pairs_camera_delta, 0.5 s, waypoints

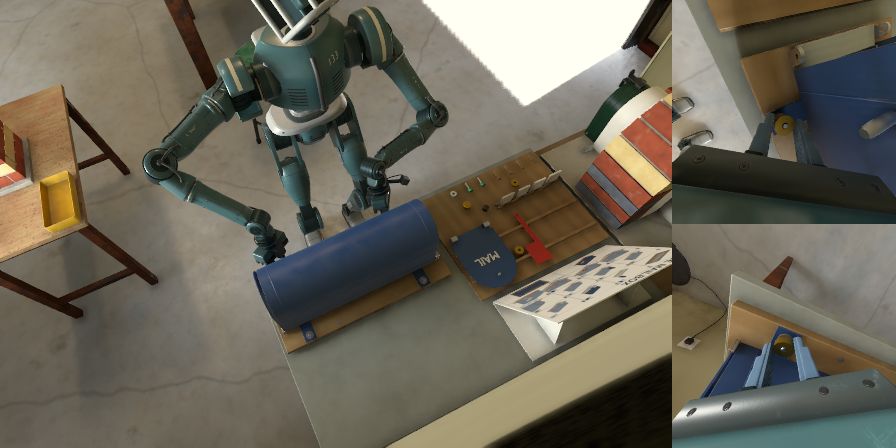R -180 138 1346, 21 68 70, 50 -69 52, 28. L 173 -20 1398, 29 72 63, -15 69 -71, 28. Base. Camera 2023, -9 -48 -87

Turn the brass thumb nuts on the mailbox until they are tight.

R: position x=+0 y=+0 z=+1 rotation rx=+11.9 ry=+39.9 rz=+40.7 grip=-4 | L: position x=-1 y=+0 z=+1 rotation rx=+16.8 ry=+42.0 rz=+37.2 grip=-5 | base forward=+0 left=+0 turn_left=+0.0
